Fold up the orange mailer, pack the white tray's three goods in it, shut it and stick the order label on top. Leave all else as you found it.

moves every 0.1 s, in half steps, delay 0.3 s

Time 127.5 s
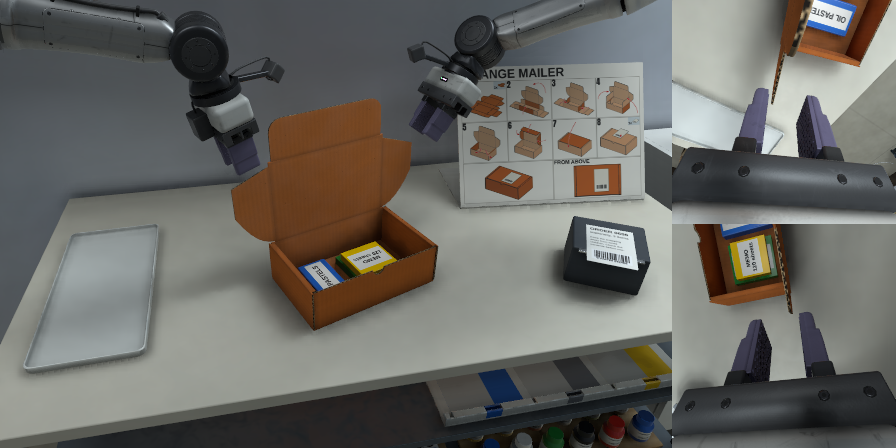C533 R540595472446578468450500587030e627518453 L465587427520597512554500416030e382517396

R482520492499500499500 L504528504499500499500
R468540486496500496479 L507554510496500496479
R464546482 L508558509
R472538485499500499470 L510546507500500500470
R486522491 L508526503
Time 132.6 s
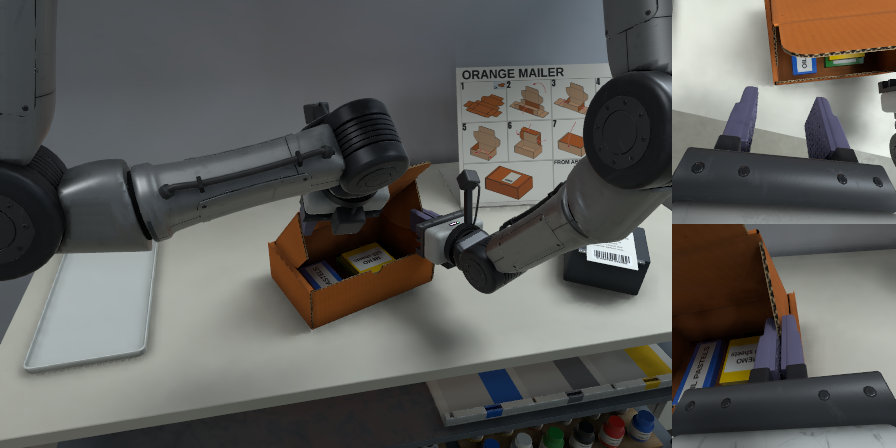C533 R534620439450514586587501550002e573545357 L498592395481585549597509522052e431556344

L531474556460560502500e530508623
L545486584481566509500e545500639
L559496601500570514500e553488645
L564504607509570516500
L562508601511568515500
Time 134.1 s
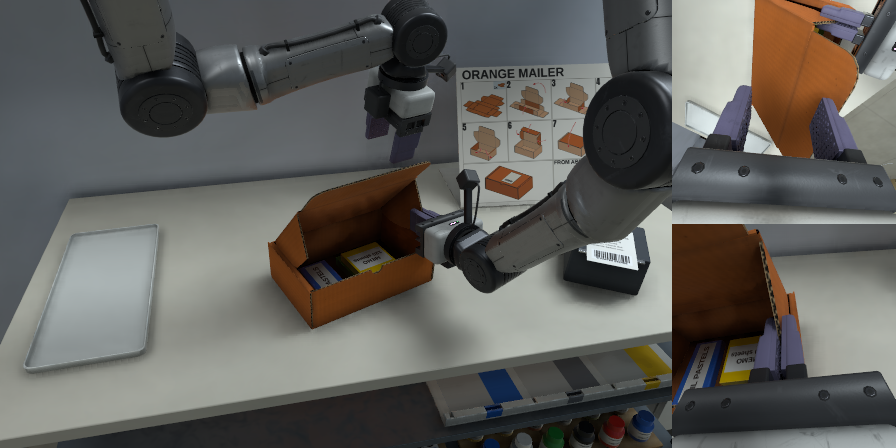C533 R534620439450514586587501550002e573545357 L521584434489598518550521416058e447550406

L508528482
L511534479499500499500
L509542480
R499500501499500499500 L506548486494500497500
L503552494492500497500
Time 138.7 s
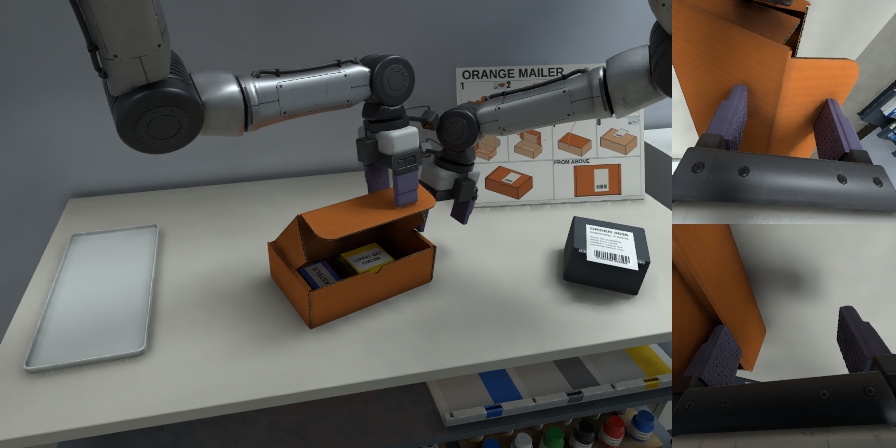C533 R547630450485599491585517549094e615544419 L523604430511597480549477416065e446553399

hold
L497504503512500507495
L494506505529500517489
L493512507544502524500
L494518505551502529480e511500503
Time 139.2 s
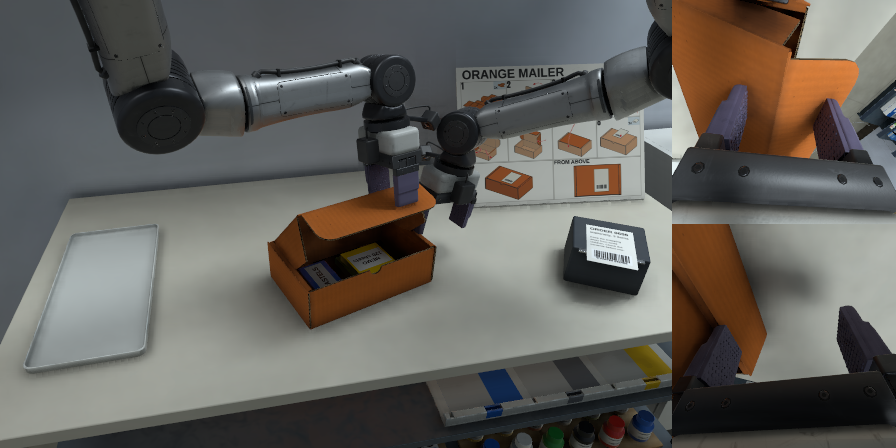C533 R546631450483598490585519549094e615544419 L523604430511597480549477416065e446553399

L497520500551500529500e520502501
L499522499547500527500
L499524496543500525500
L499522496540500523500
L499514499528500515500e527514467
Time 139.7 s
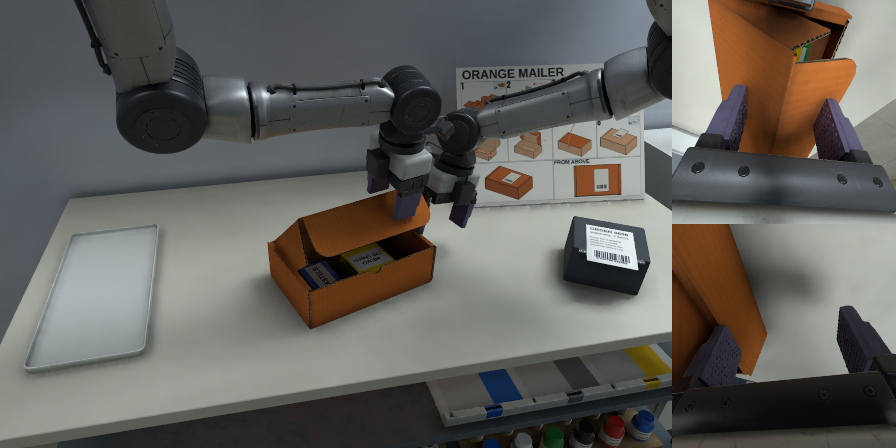C533 R546631450483598490585520549094e615544419 L522608431490598519548521415065e449553400

Le516520444
Le512522434
Le515518431
Le519516433
Le522512433
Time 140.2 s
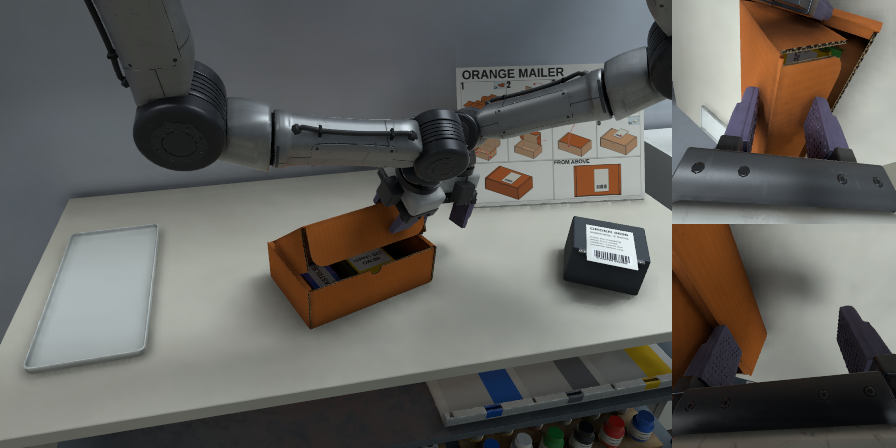C533 R546631450483598490585520549094e615544419 L523612430475586545542552426046e456556392

L496504501507500504490e527510439
L496514501532498519490e531502463
L496524501556498533500
L497528500558500533500
L499528496544500524496
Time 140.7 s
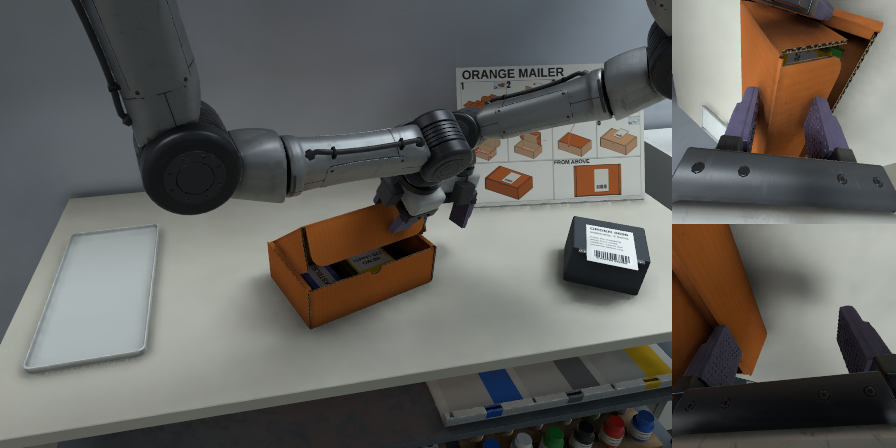C533 R546631450483598490585520549094e615544419 L523612430474584547542553426046e462560374

L502528493518500511500
L503526489489500494516
L506524483454500474500
L509520478431500461527e458508487
L511514476431500461500e463506493
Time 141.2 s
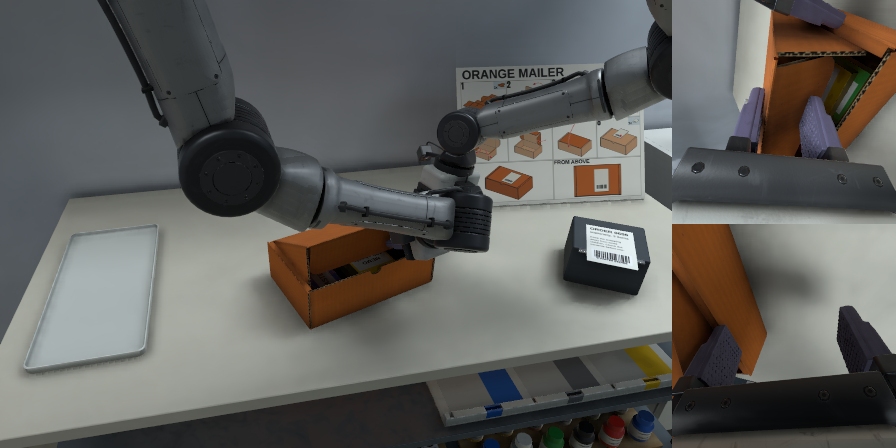C533 R546631450483598490585519549094e615544419 L523619429458552574526585455035e473559373

R503502500 L509514478442500467531
R510472502503504497500 L508524482464500479500
R521442499506514500460 L507532488482500489500
R541436489511534509460 L507536493
R555448474516554515460 L503530497
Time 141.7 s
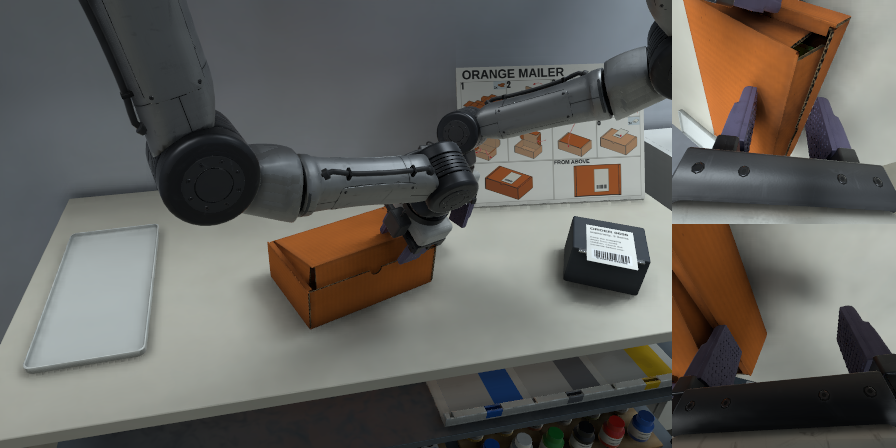C533 R546631450483598490585519549094e615544419 L526623424479591537545543421053e466560370

R562458464519566520460 L502520496
R558468465521566522460 L500510497
R537482479512540513460e508474400
R513494491504514504500e486498439
R503498500503506503500e479508454 L499498501500500500460
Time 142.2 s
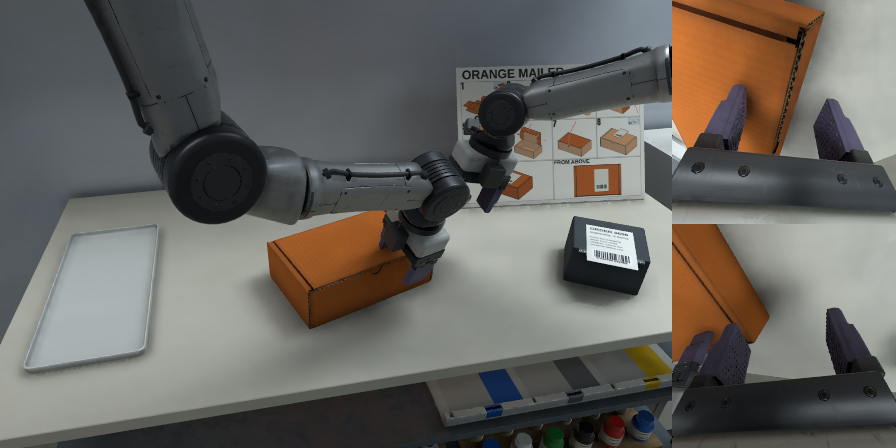C533 R557617445474596509595525518070e629532403 L527631422483594530547534418066e468560371

R523492484510528510500e477488414 L497478497499500499460
R551484466518556519500 L495454494496500498460
R565490453521572522500 L470448506490500495500
R565500453522576523500 L437456529485500492500
R560506452522576523500 L412464547482500489466
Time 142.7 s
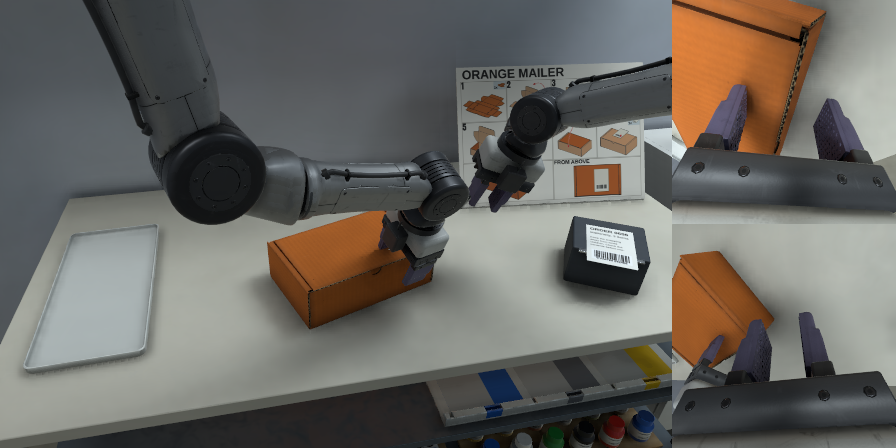C533 R564613442469592524594533495030e628528381 L527629422483594530547534418066e467560370

R563510447523574522500 L408470551479500489500e424498527
R567510446523574522500 L414472548479500489500e430494530
R565510447523576525500 L419472548482500489500e438492528
R567510446523576525500 L432478539483500491500
R567512443522576523500 L448484529488500493500
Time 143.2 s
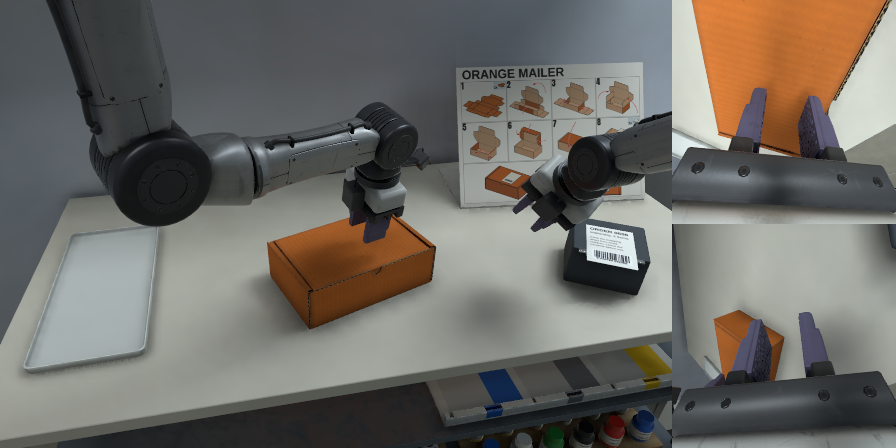C533 R581613429479578559564557448030e607520345 L510618429491598516549518414029e451560372

R566510444521572522500 L474490516
R561510448519568520500
R554508455516558518500 L500500500499500501500
R539506466514544512500
R520504481508524506500
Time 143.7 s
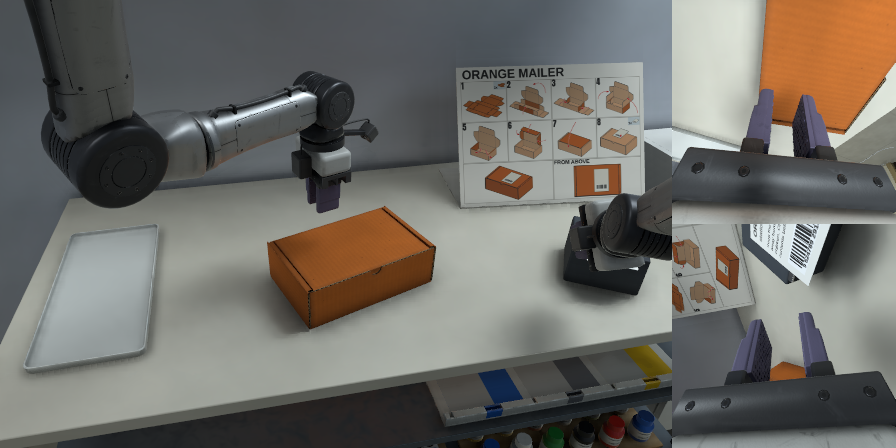C533 R599616414512563577506577436030e586519334 L494612438499600503549503413022e439559377

R506502495503508503500
hold
hold
hold
hold
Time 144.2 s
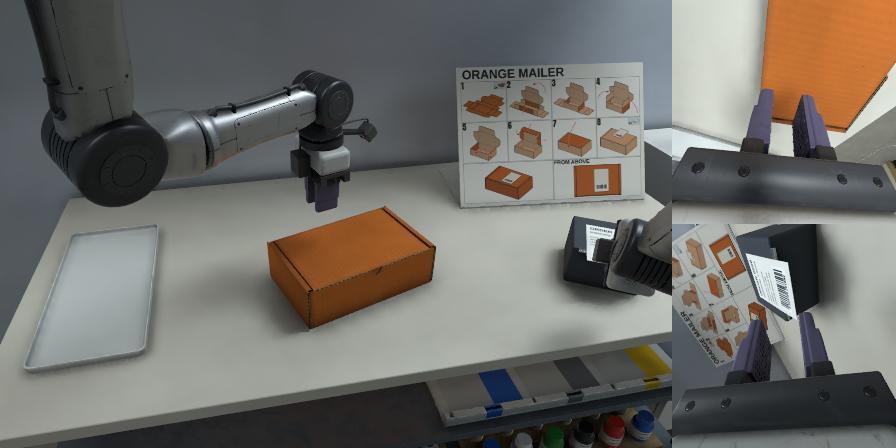C533 R608617407531557576478582447030e578521333 L494612438498600503549503413022e439559378

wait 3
R505522514513500493496
R510542526527498488500
R512548533532498487500
R515544530530498488500
R514530536519498494496
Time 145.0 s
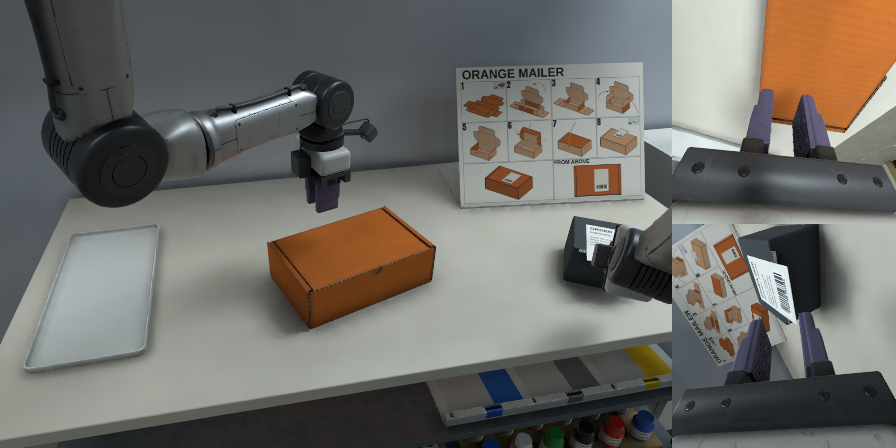C533 R608621409533551579481586453030e579523335 L494612438498600503549503413022e439559378

R517512542506500497486
R516502534
R509500522
hold
R500500503
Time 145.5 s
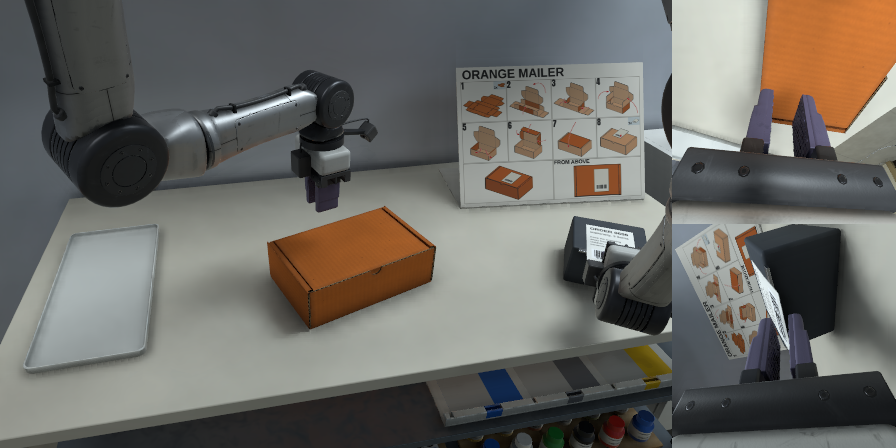C533 R613628419535534588488594469012e584537349 L494612438498600503549503413022e439559378

hold
R500500500500500500488
hold
hold
hold
hold
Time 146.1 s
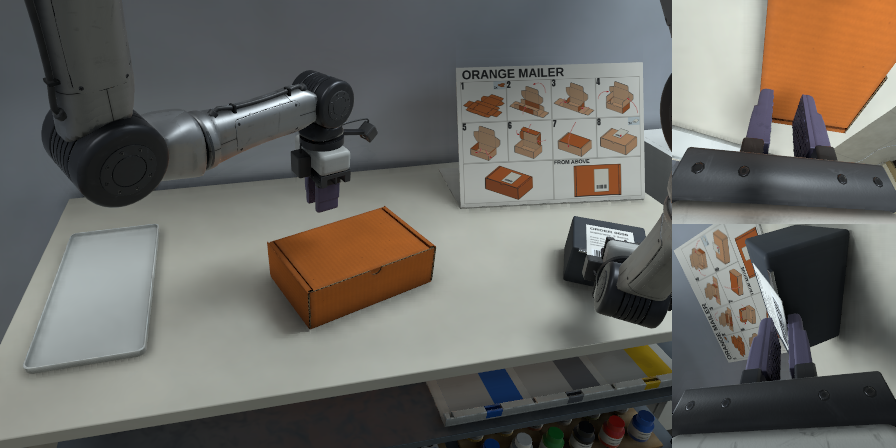C533 R613628421535534587488594468012e585537350 L494612438498600503549503413022e439559378

hold
hold
hold
R499510499
hold
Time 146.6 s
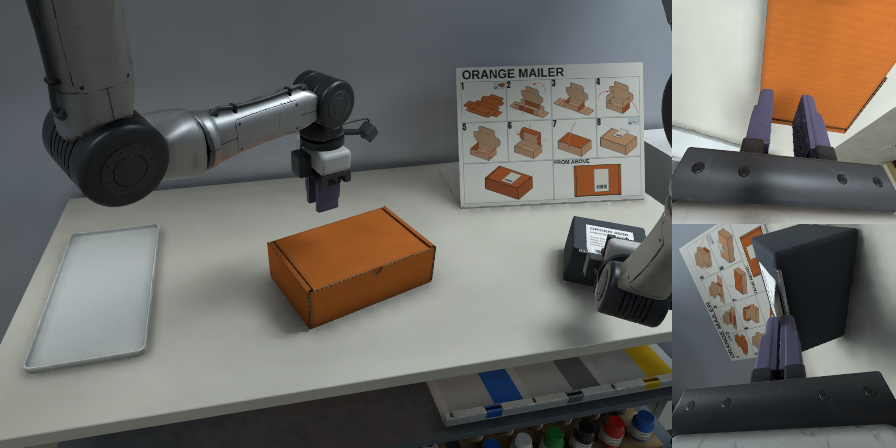C533 R613627421535532588488595470000e585537350 L494612438498600503549503413022e439558378

hold
R492476483
R486440467
R472416450494496503500
R460412458499492501500
R428436485500482500500
R391470506500472500500
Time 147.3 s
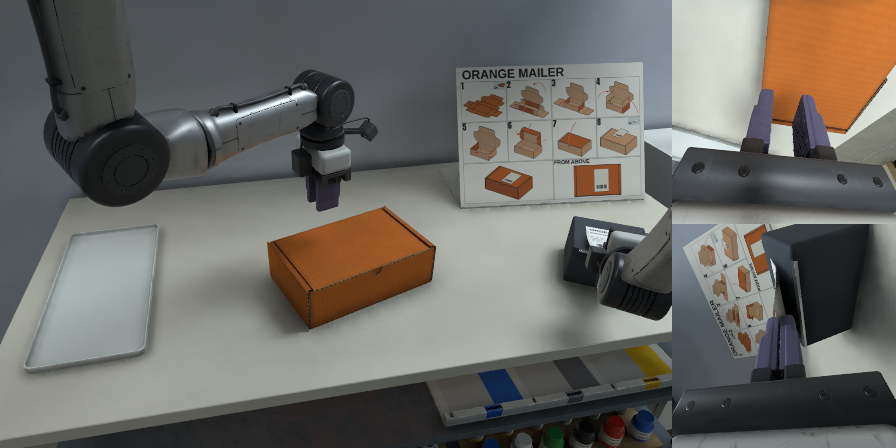C533 R612621418535533588488594469000e583532344 L494612438498600503549503413022e439559378

R372490518500466500500
R368496523503464500500e490504501
R366498524503462500500
R362498522500462500500
R365498522500462500500
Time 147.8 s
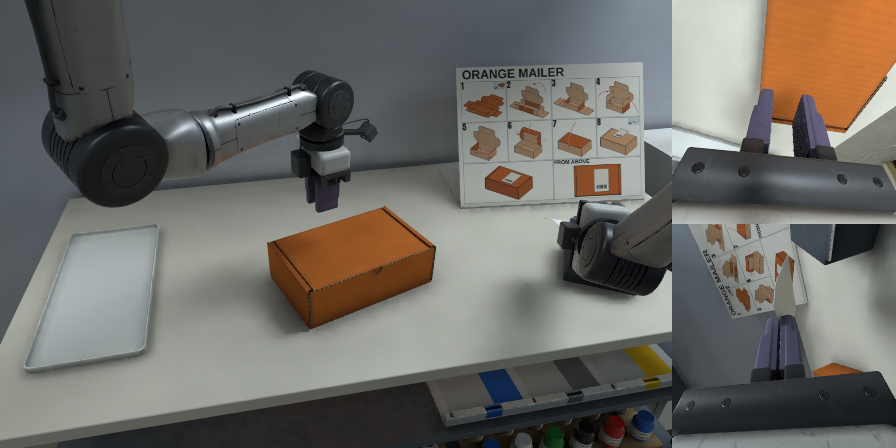C533 R590607414518535592494594466000e580520332 L494612438498600503549503413022e439559378

R365498522500462500500
R363498521500462500500
R363498521501462501500
R371498520501464501500
R381500519500466500500
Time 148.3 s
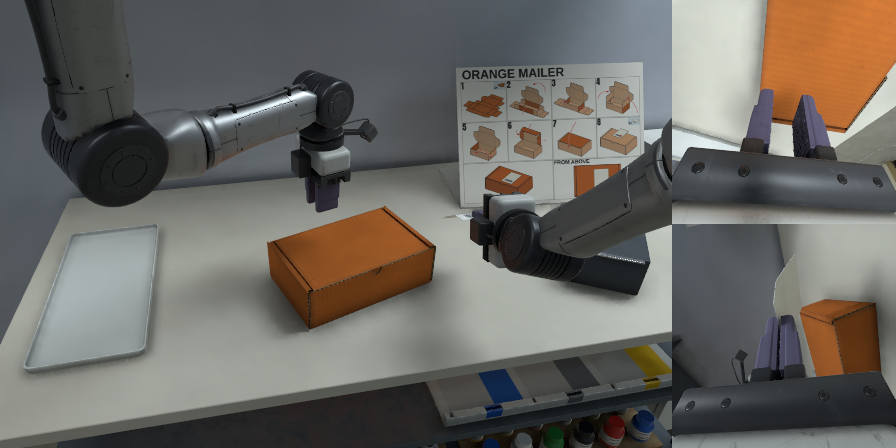C533 R554607420486534593506594466000e578523335 L494612438498600503549503413022e439558378

R400500514499470501500
R426498509500478500500
R460498504500488500500
R484500501
hold
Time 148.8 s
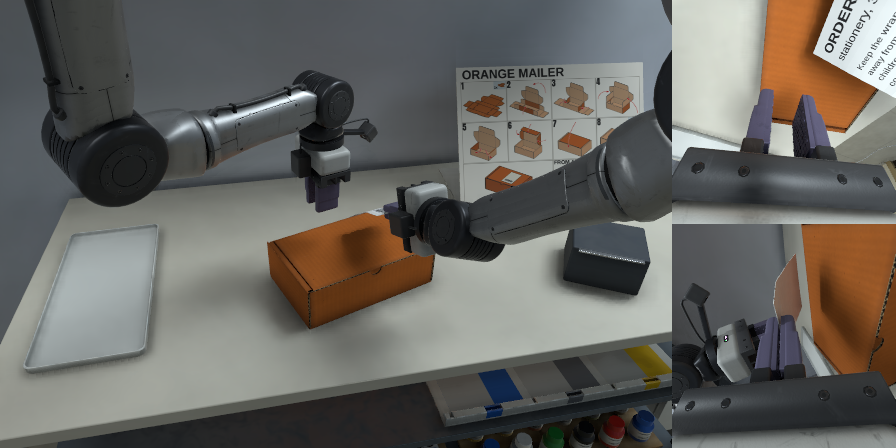C533 R521606425458534584515594469000e577532342 L494612438498600503549503413022e439558378

hold
R500524500
R500552500 L503506500
R500570500 L522526506
R500574500 L546548511
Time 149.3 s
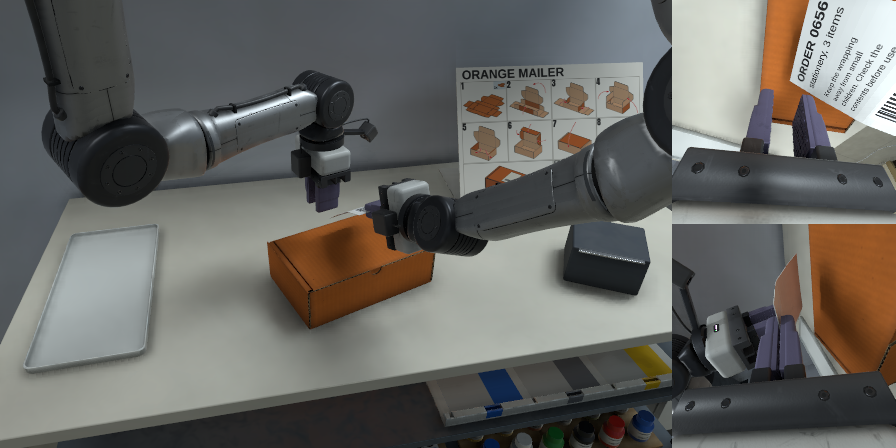C533 R516606425454534582517594470000e576534344 L494612438498600503549503413022e439558378

R503560500 L559560513
R501540499 L556558513
R499520499 L532542508
L510524502
L497514500
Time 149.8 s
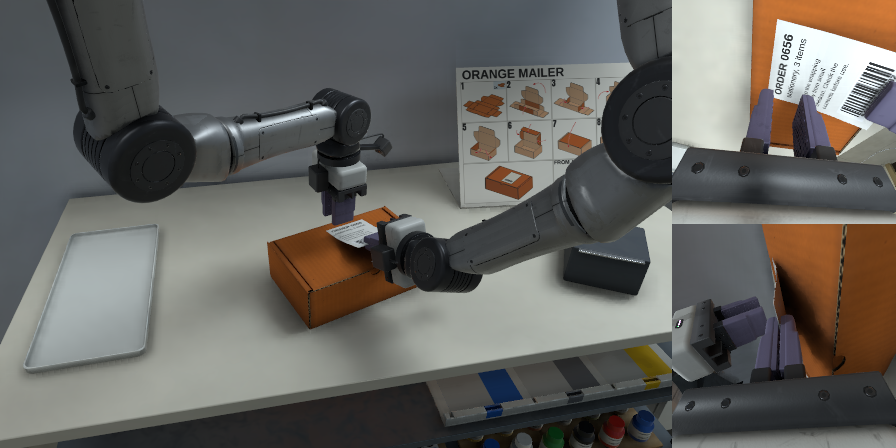C533 R516623425454534582517594471000e574542353 L503621440498600502549503413022e448559381

R500496500500500500510 L500510500
R500496500500500500509
hold
hold
hold
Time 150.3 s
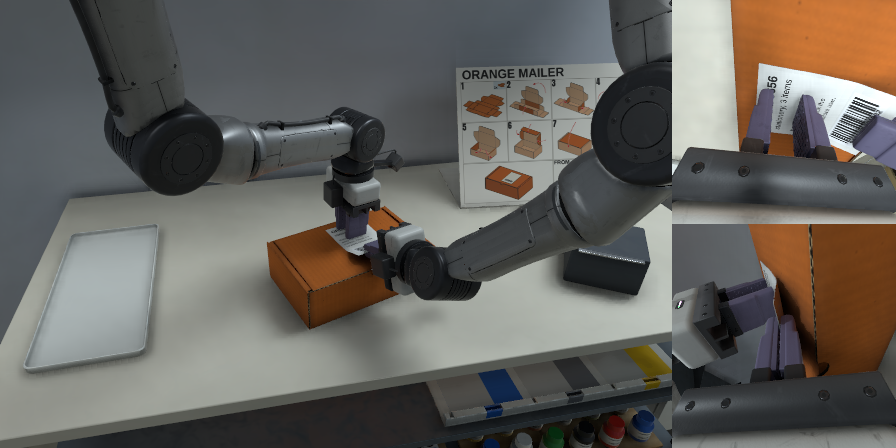C533 R516625425454534582517594470000e574544355 L507628441498600502549503413022e453558384

hold
R501498499
R506498489e500494492
R518498475499498499540e508486482
R541488456494500497540e528470466
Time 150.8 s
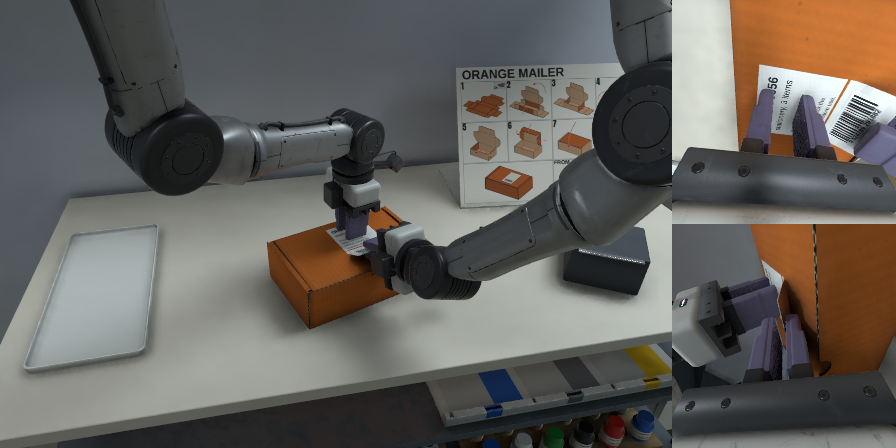C533 R516625425454534582517594470009e574543355 L507628441499600503549503413022e453559384

R566474444489500494540e548450452 L500502497
R583462457481500488540 L503494492
R593454482475500485540 L511486482
R579458497476500486540 L526484454
R558468501482500489540 L540490432
